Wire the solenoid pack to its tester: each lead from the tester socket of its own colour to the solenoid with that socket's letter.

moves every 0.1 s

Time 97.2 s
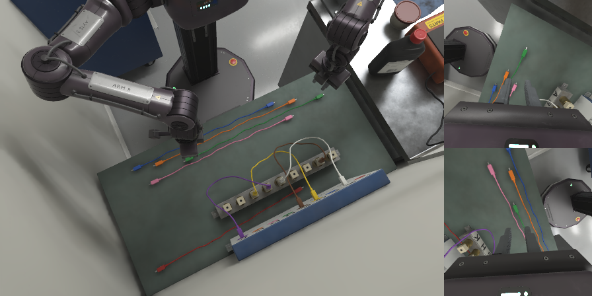C577 R474748309496600498486501599026e409657330 L579748361503600502570499428026e608653425

R470518478498492510500e508501496 L470516477504508494500
R465522473497490511500e508503496 L465519472505510494500
R464523473496490512500 L463520472505510493500
R465523475496490512500 L464522475505510493500
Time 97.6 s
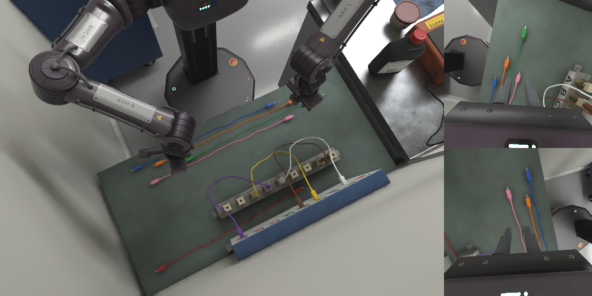C577 R458758297479597492471501596026e411658329 L564757349514599509558499419026e595654400

R467525478496490512500 L469524478505510493500
R472528482496491512500 L481529485505510493500
R478530487496492511500 L493532493504509493500
R486524493497493508500 L502527500503507495500e480515483
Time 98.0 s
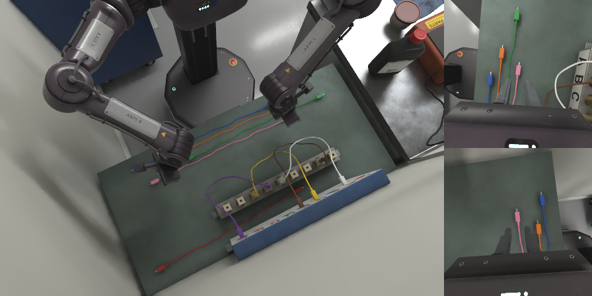C577 R447771289465592484459500591026e416663326 L557770343526596514546500411026e579661383

R493516497498495505500 L505519503501504497500e489509491
R497507500 L504510503500502499500
R499501502499500501500
R500499501
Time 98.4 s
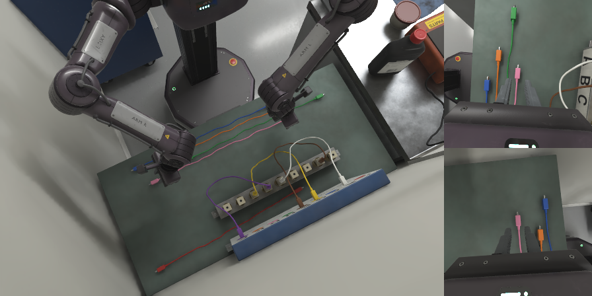C577 R445774289462591482456500590026e419665325 L558774343528595514544500410026e577664381

hold
R500500501 L500500502500500500492
R497505500 L501503502
R494512499e496514499 L502506503
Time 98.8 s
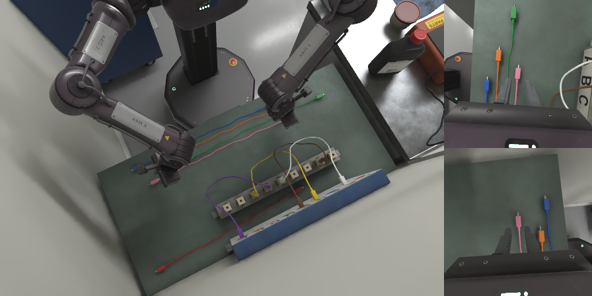C577 R444776288462591481456500590026e419666324 L558775344528595514544500410026e577664380

R491518498e494520499 L503510503
R489522497e497518499 L504513503
R491520497e499517499 L504515504
R493515498e497516500 L505515504
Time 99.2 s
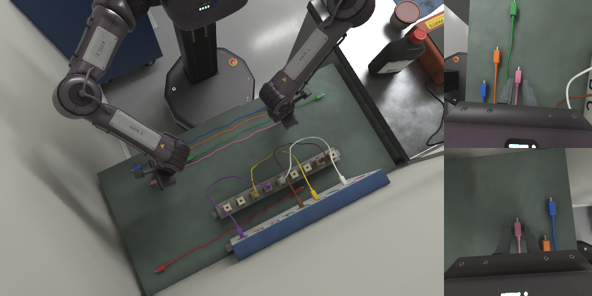C577 R441784287462591482456500590026e416674324 L559780344528595514544500410018e577667380

R496508500e498511500 L505516504
R498503500 L505516504
R499502501 L504512504
L503506501
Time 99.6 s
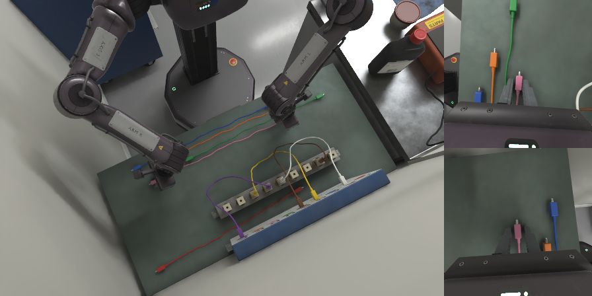C577 R440786286462591481456500590026e415676324 L562786346528595514544500410018e577671380

hold
hold
R500502501500500500474 L500502501500500500482
hold
hold
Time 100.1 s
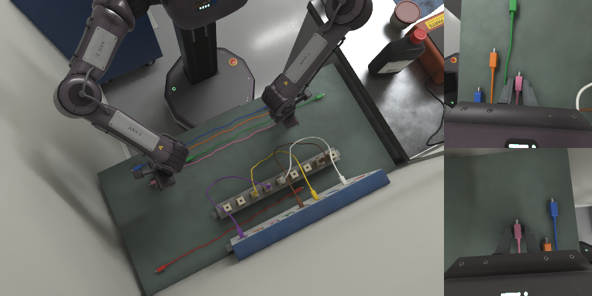C577 R440786286462591481456500590026e415676324 L562786346528595514544500410018e577672380

hold
hold
hold
R500499501 L500499501
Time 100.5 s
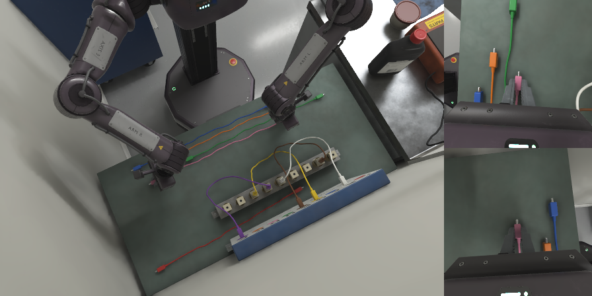C577 R440786286462591481456500590012e415676324 L562786346528595514544500410012e577672380

R501493502 L498493500
R504482503 L496482499
R507471504 L494471498499500500500
R509466505500497500500 L494467498497498502500
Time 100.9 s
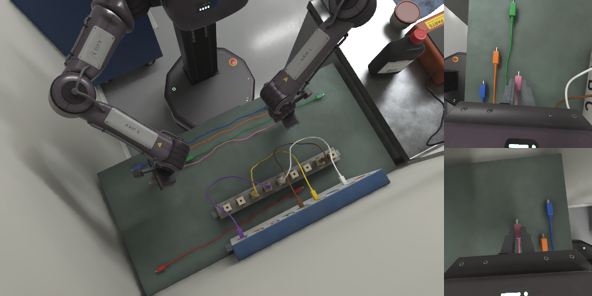C577 R442778287462591481456500590012e413673325 L559778344527595513544499410012e578668380

R510467503500493500500 L496470497494496504500
R510471500500490500500 L499476495490494505500e516483515
R510475497500487501500 L500480493488492506500
R510477496500485501500e497488503 L501482493487491507500
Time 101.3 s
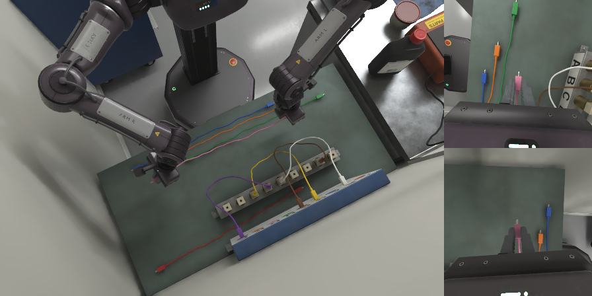C577 R446766286466591475441500581012e411668327 L559767341519598500553490416012e585660387

R510478496500485500500e495488504 L502483493486491508500
R510478497500485500500e495490504 L502482493485491508500
R510478498500485500500e495491504 L501482494485491508500
R510478497500485500500 L502482494486490508500
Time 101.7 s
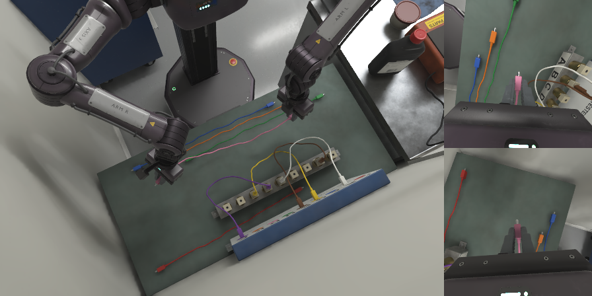C577 R450756284473591468424500565012e408663329 L559760338508598480566480428012e597657399

R511478497499485500500 L502481493486490508500
R511478497499485500500 L502481492486491508500
R511478497500485500500 L503481493486491507500
R511479497500484500500 L503481493486491507500
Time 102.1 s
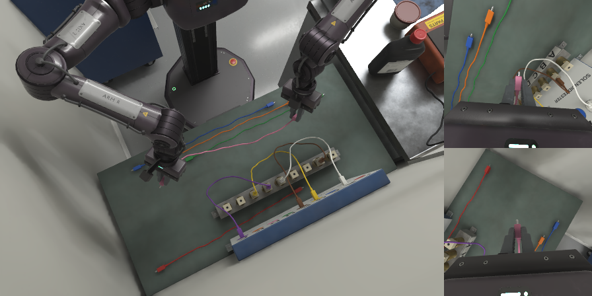C577 R455747282481591462411500545012e404660332 L560752334501592461578475443012e605658411

R511479497500484500500 L503482493486491508500
R513480496500484500500 L502484491486491508500
R517483494500484500500 L502487489486491507500
R521486492500483500500e504493500 L502491487487492507500
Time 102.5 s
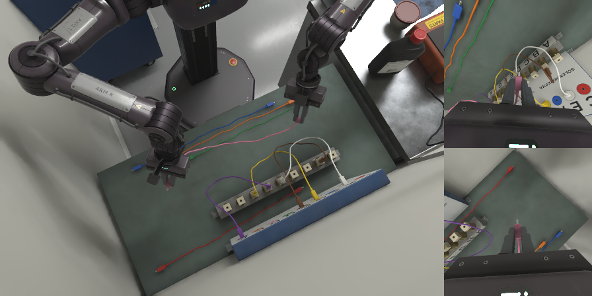C577 R462739280491591459402500522012e402658334 L561745329498582443588474460012e610662421

R524489491500482500500e507494498 L502494485487492507500
R525489491500482500500e508495497 L502494485487492506500
R525489492500482499500e508496497 L502494486488492506500
R524490492499482499500e508496497 L502495485487492507500
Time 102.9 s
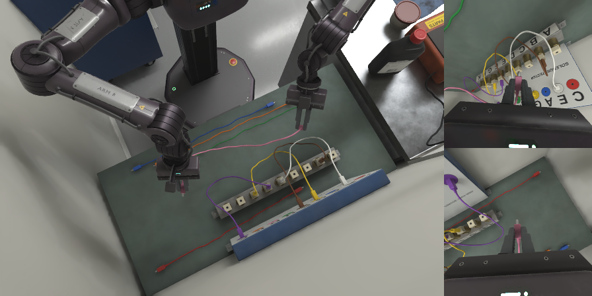C577 R473735275503591458400500494012e404656333 L562743322498569428594478476012e612667425

R523492492499483500500 L502498485487492507500
R520494492500485500500 L502502485487492507500
R517497493500488500500 L502505484486491507500e500518494
R514498493500490499500 L501508484485491508500e498517489
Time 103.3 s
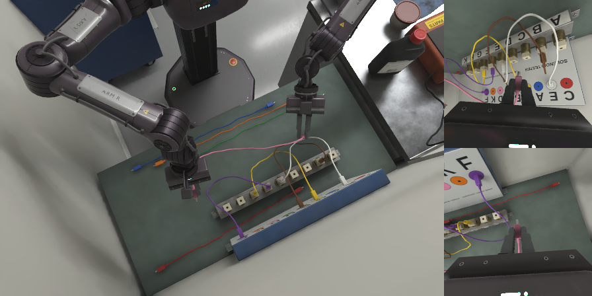C577 R481733271511591459404500473012e408654332 L563745315502554416599485493012e613674425

R513498493500490499500 L501509485485491508500e497520486
R512499494500491500500 L502509485486491507500
R511499495500491500500 L502510484487492507500
R510499496500492500500 L503510480488493506500e490530480
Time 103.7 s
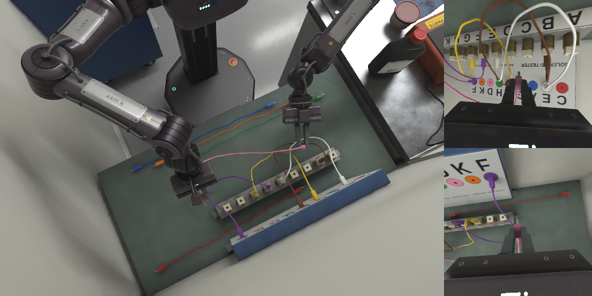C577 R486733268517591462409500459012e410654330 L564750307509537407600496508012e611683418

R507499497499495500500 L503509476491495504500e489528481
R503499499 L503510474495497502500
R501499501500499500500 L502511475498499501500
L500512480
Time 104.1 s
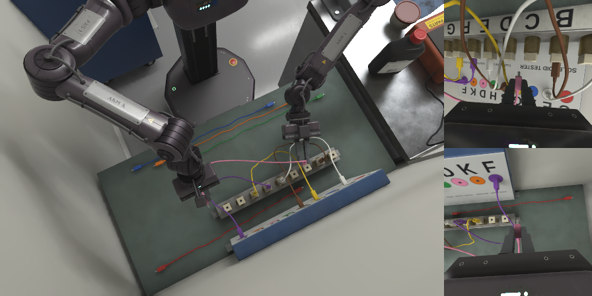C577 R488733267519591462410500456012e412654330 L565755295511531405599500512012e606692410

L497512487
L493508490
L489503491
L489500493e492502488
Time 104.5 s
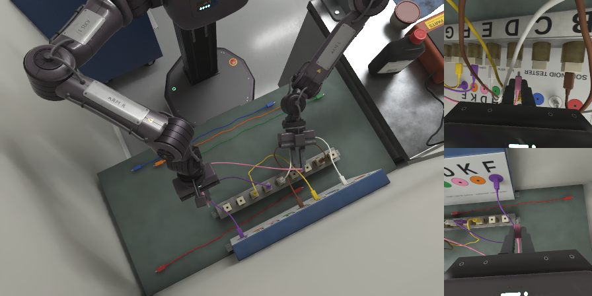C577 R488733267518591462410500456012e412654330 L562758290511531406599500512012e602695405

L491499495
R500499501 L496499497
hold
hold
L500499502
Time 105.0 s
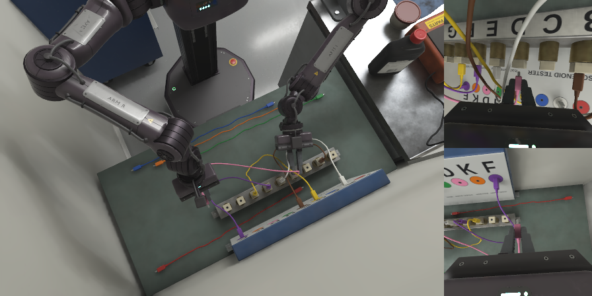C577 R488733267519591462410500456012e412655330 L560758289511531406599500512012e601695403

hold
hold
hold
R499499502
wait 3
L500500501
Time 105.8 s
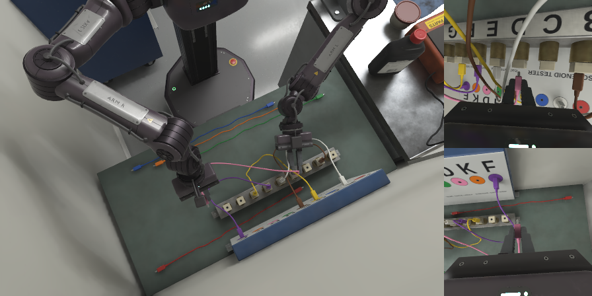C577 R488733267519591462410500456012e411655330 L560758289511531406599500512012e601695403

R500499501 L500501501
L500504502
L500506502
L500506501
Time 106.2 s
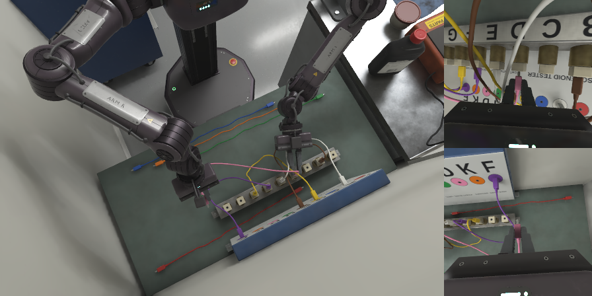C577 R488733267519591462410500456012e411655330 L560760289511531406599500512012e600696403

L500505501
L500505502
hold
hold
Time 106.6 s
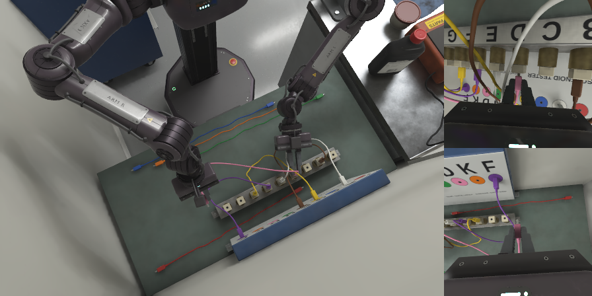C577 R488732267519591462410500456012e411655330 L560760289511530405599500512012e600697402

hold
L500509501
L500514502
L500516502
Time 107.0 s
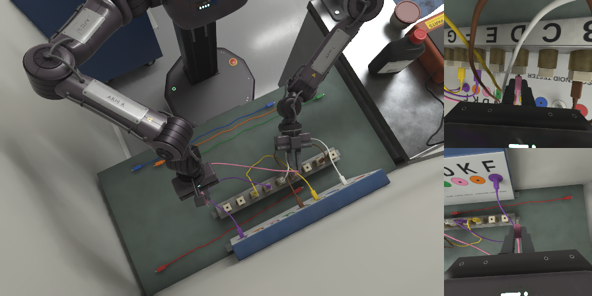C577 R488732268519590462410500456012e412655330 L560761289512529405599500512012e599698402

L500518501
hold
L500514502
L500510502e499499498
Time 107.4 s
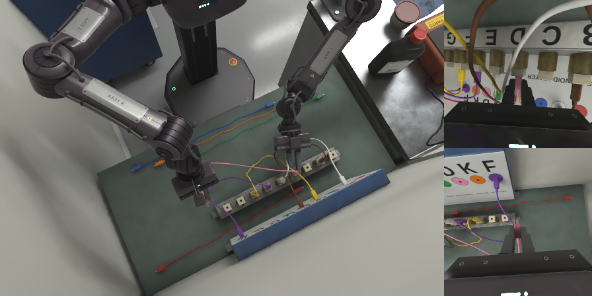C577 R487732268519590462410500456012e412655330 L560762289512528405599500512012e598699402

L500506502
L500503502
L499501502
L499500502
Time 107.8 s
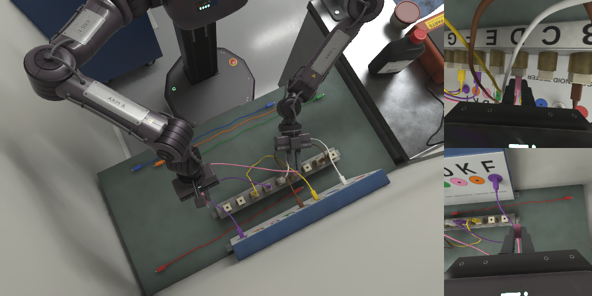C577 R488733267518591462410500456012e412655330 L560762289512530405599500512012e599698402

L499499502
hold
hold
L499499502500500500514
hold
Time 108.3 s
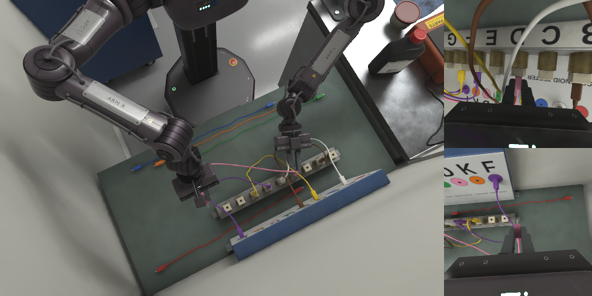C577 R488733267518591462410500456012e411654330 L560762289512530405599500512012e599697402

hold
hold
hold
hold
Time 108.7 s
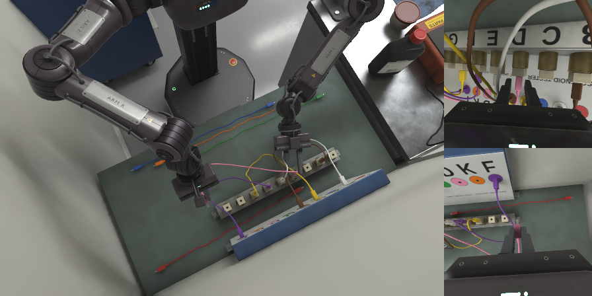C577 R488733267519591462410500456012e411654330 L560762289512531405599500512026e599697402

L501498503
L500497507
L498494516
L497491527
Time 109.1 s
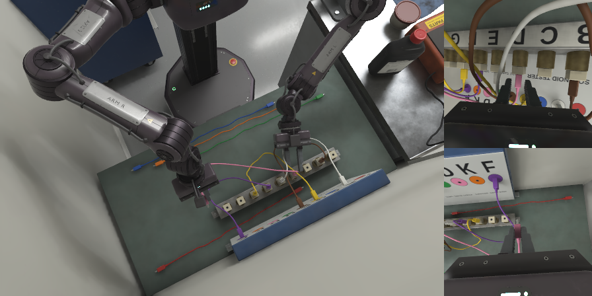C577 R488733267519591462410500456012e411654330 L559761292512531405599500512026e601697404

L496487534502501500500e514487517
R501499503 L496483535504503499500e516481520
R505499504 L497479529507505497500
R511499506 L497477521511507496500
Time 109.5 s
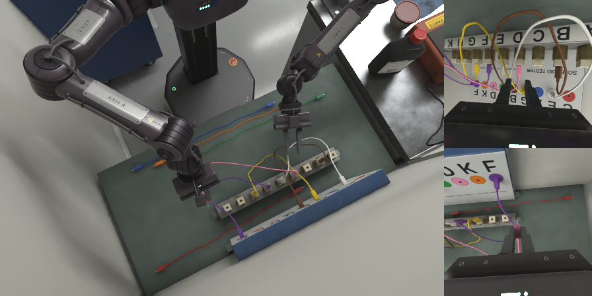C577 R488733268519591462410500456012e412655330 L558754306508536407600497508026e608689413

R517499509 L498476515514509496500
R522499512 L500478514515509495500
R524500514 L504482515515509495500e505475511
R525500514 L509488515516510495500
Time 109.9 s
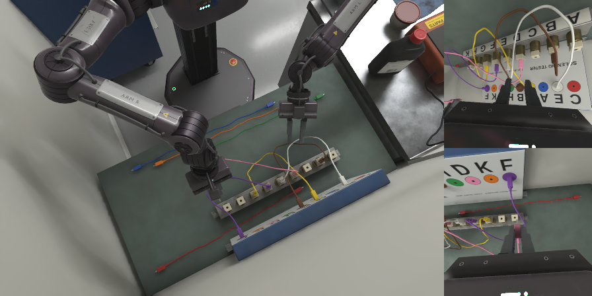C577 R498733272518591462410500456012e418653328 L558745313500555416599490493026e612679422

R525499514 L514494516516509495500
R525499513 L517500518516509495500
R525500512e524496497 L519501518516509495500
R524501509 L519502518516509495500
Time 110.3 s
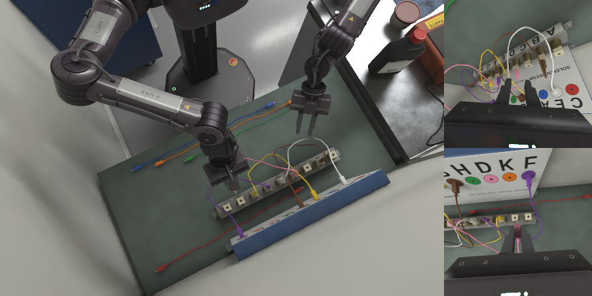C577 R509733277518591462410500456012e427652326 L565744320494573432596486476026e613672426

R524503502 L519501518515509495500
R523506495 L518501518515510495500
R522508491 L519502519515510495500
R521509489 L519502519515509495500e495486491
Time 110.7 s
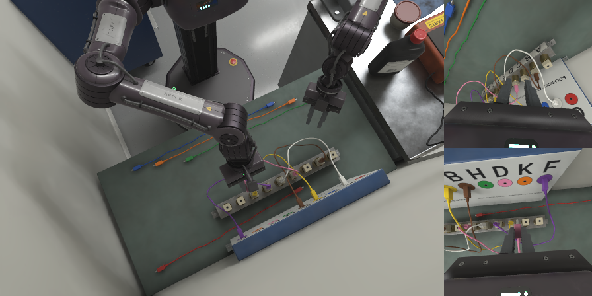C577 R520735276518591462410500456012e439653325 L574745328491587452590486459026e613668427

R521510487 L519501519515509495500
R520512483 L519500519516509494500
R517514480 L519500519516509494500
R514514478 L519500519515510495500
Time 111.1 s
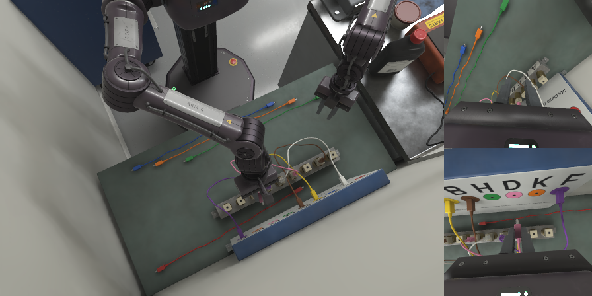C577 R529741268518591462410500456012e450658324 L583745336494597475582491444026e610662423

R511510480 L518500518515509495500
R507505485 L518500518514508495500
R503501491 L514499515512507496500e491490484
R501499496 L509499512508505497500e491490486
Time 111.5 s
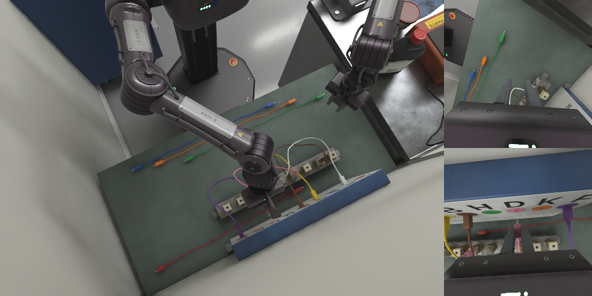C577 R533744261518591462410500456012e457662324 L591746343498600496574499433026e607658417

R499499499 L505499507505503498500e493493489
L502499503
hold
hold
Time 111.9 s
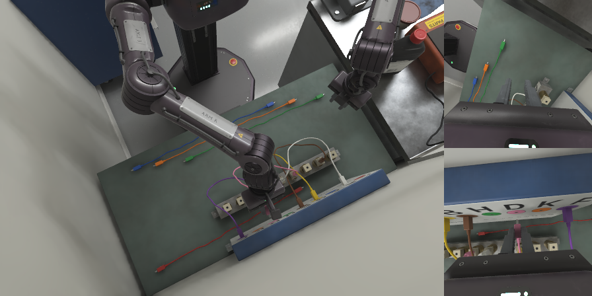C577 R533744260518591462410500456012e458662325 L593745345499600500572501431026e606656415

hold
hold
hold
R497499501 L497500501
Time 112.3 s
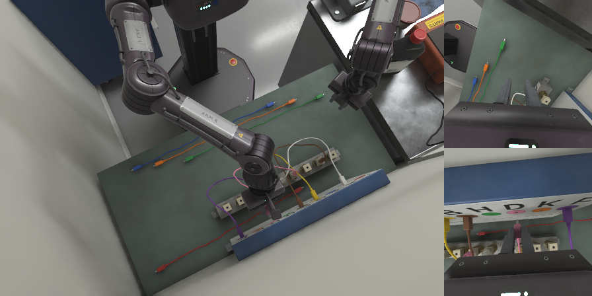C577 R533744260518591462410500456012e458662325 L593746345499600500572501431026e606656415

hold
L498499500
hold
hold
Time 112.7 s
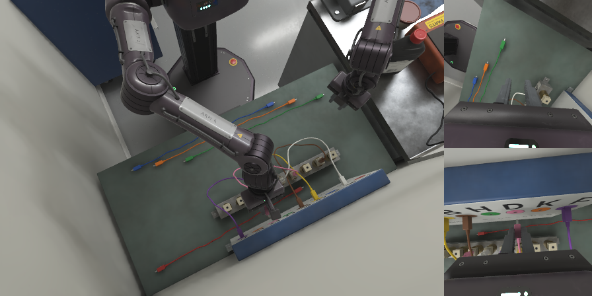C577 R533744260518591462410500456012e457662324 L592746344499600500572501431026e606656415

R502498497
R505498493
R505498493
R503498494
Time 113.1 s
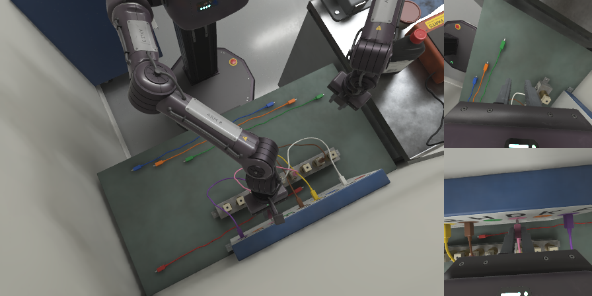C577 R535744257518591462410500456012e461663325 L592746344499600500572501431026e606656415

R501498495
R501499496
R501499496
hold
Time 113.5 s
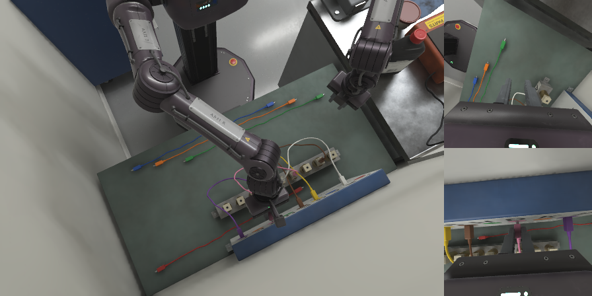C577 R535744256518591463410500456012e464664326 L592745345500600500572500431026e606656415

hold
R502500493
R504500488
R505500487
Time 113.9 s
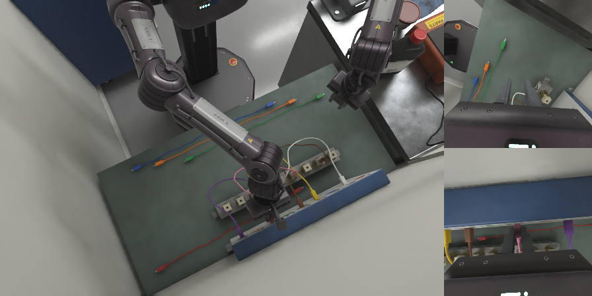C577 R536744255518591463410500456012e467665327 L592745345500600500572500431026e606656415

R504500488
R504500487
R504500488
R502500492
